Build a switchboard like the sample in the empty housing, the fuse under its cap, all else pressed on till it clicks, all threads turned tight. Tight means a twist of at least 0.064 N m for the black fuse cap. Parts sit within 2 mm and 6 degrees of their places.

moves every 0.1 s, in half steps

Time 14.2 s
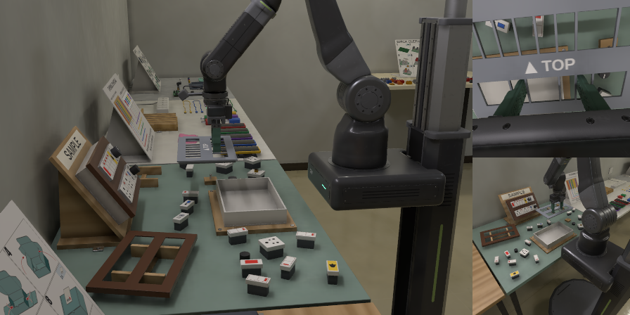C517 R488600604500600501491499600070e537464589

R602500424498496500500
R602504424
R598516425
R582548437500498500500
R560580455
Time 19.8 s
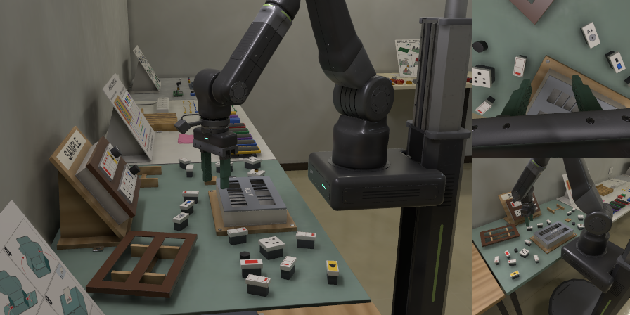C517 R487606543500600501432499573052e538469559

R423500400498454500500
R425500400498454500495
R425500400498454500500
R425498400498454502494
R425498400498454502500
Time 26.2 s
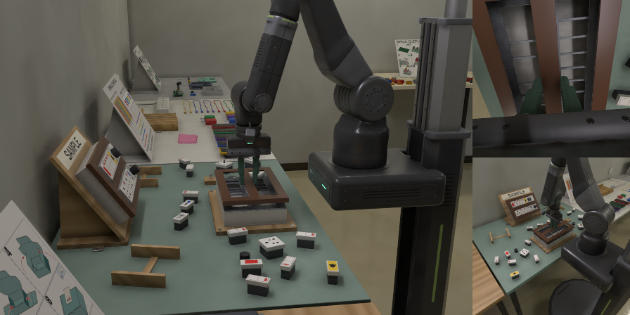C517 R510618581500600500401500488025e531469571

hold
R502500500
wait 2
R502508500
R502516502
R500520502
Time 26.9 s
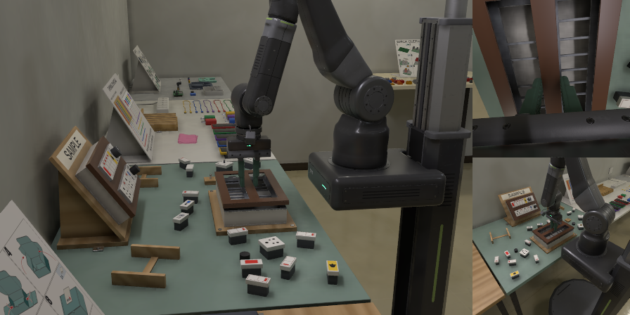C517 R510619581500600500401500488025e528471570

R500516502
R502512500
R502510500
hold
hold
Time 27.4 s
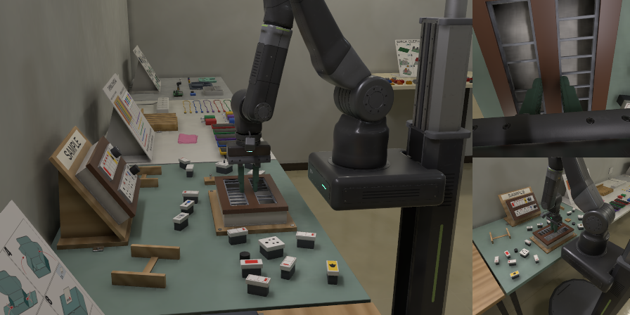C517 R510623581500600500401500488025e524474569

hold
R502500500500500500510
R502500498500500500508
hold
hold
hold
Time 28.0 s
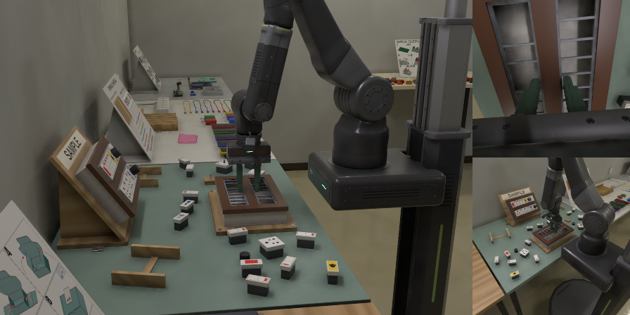C517 R510623581500600500401500488033e524474569

hold
R500498502
R500490502
R502482500
R504486500
hold
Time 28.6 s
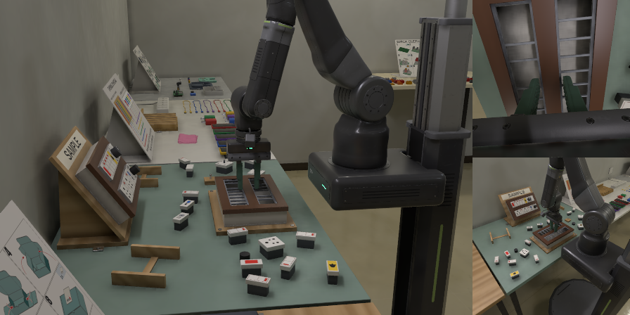C517 R510621581500600500401500488033e527472570

hold
R500500500500500500467
hold
hold
hold
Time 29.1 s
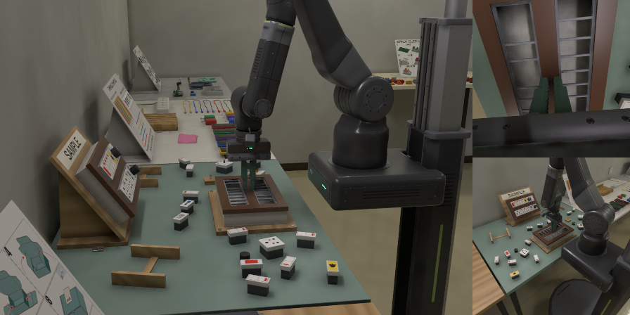C517 R510621581500600500401500488000e527472570

hold
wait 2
R502508500
R502518500
R502520500
R500518502
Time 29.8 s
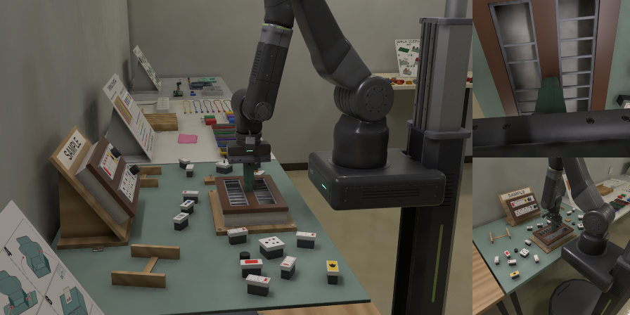C517 R510623581501600500401501488000e525474569

R500520500
R500518500
R500504500
R500490500500500500533
R500488500
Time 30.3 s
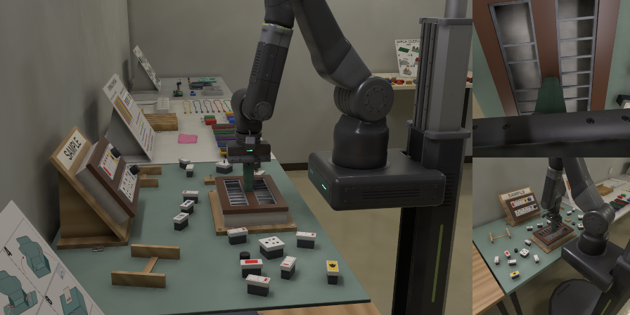C517 R510622581500600500401500488000e526473569

R502490502
hold
hold
hold
R502502500
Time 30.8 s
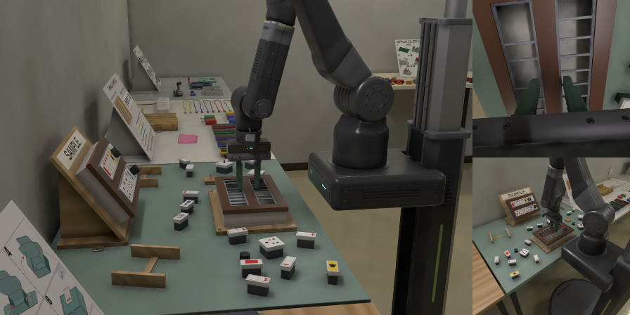C517 R510621581500600500401500488033e527472570

R502508500
R502514500
R500510500
hold
hold
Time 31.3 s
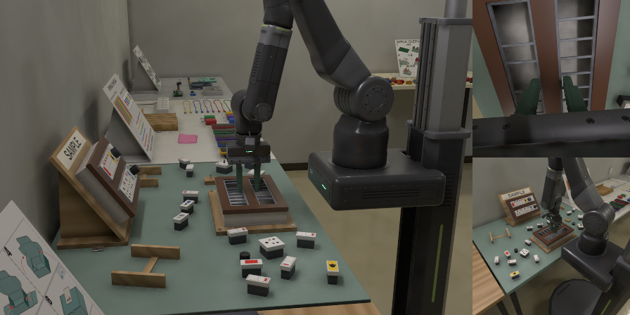C517 R510623581500600500401500488033e524474569

R502500500500500500467
R502500500
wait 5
R500496500
R500494500
hold
hold
R500492500500500502510
R500492500500500502508
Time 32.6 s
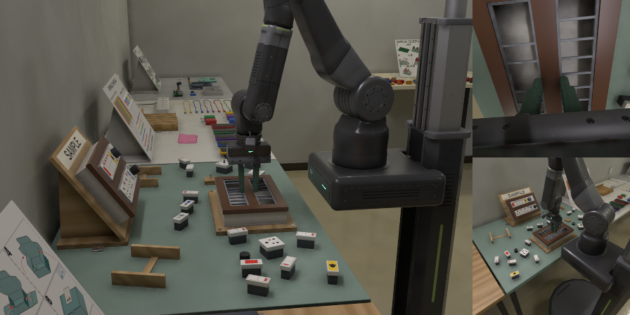C517 R510623581500600500401500488025e524474569

hold
hold
hold
hold
hold
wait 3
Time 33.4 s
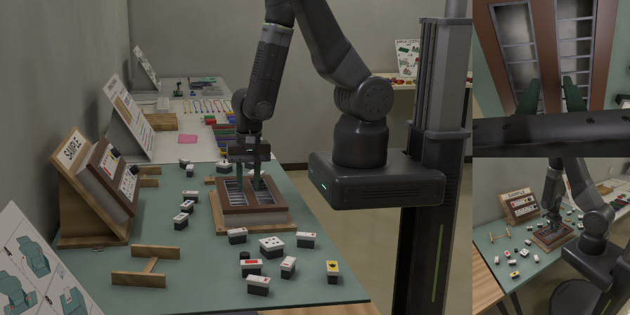C517 R510622581500600500401500488033e525473569

R502494502
R502484502
R503474478500500500503
R502470434500502500500
R500476397500502500507
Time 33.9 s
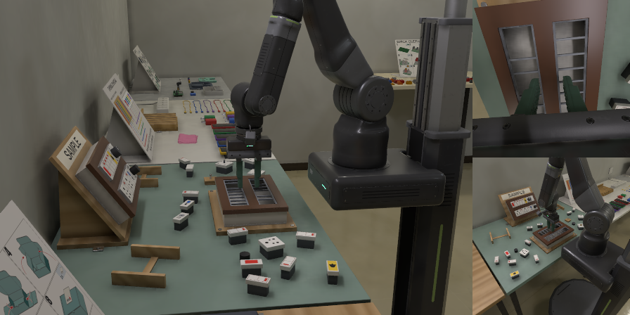C517 R510617572500600500401500489034e532470567

R501490377
R499498371500502500503
R500500369
R500500369498502500504
R500500369
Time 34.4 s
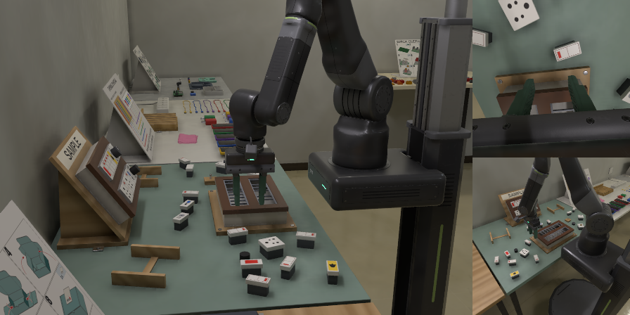C517 R509616538499600501400499491047e541471549

R500500369498502500503
R500500369
R499506371498502498503
R499516371
R499528389498502500500
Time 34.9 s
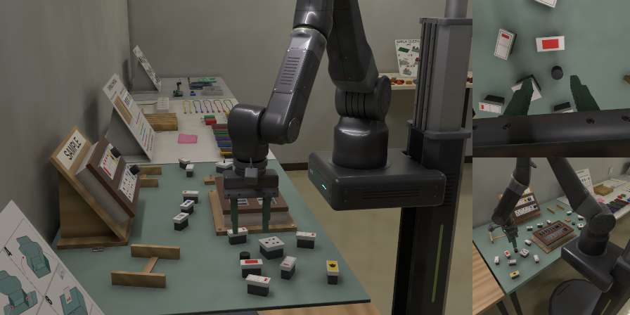C517 R509619503500600501400500492053e546479532

R500536419
R500532454
R500516482
hold
hold
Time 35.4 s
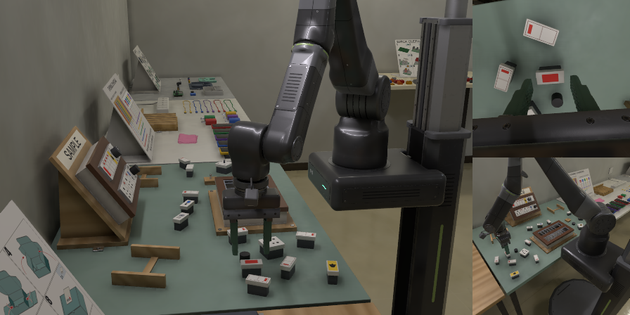C517 R509624494500600500400500493053e545486524

hold
hold
hold
R502498504
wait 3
R502512502
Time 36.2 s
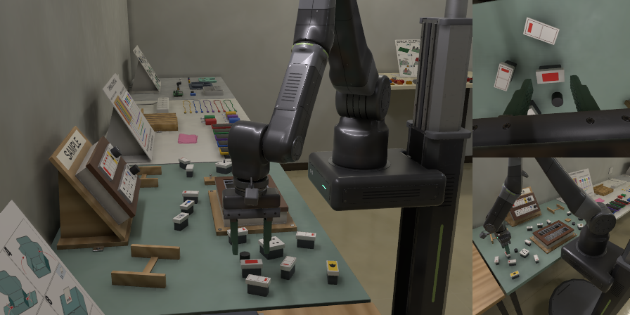C517 R509624494500600500400500493053e545486524

R504526502
R504530502
R504526502500502500460
R502514502500502500460
R502504502500500500460
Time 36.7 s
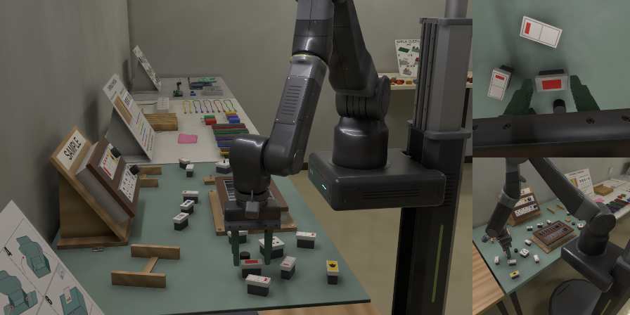C517 R510630495500600500400500493053e544490521

R500498502500500500460
R500498502500500500490
R502498502500500500490
R502494502500500500490
R502476502
